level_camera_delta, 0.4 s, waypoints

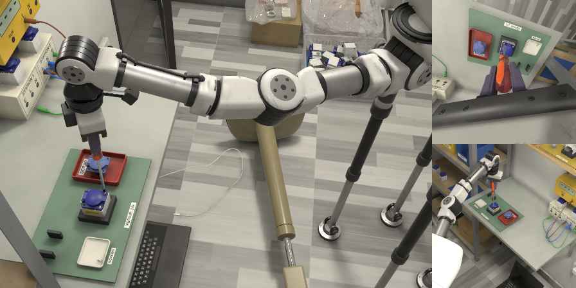R -248 809 632, -7 100 0, 34 2 -94, 22. Base. Camera 1066, 0 79 61, 100 0 0

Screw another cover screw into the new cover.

R499509500494605499478 B500500500
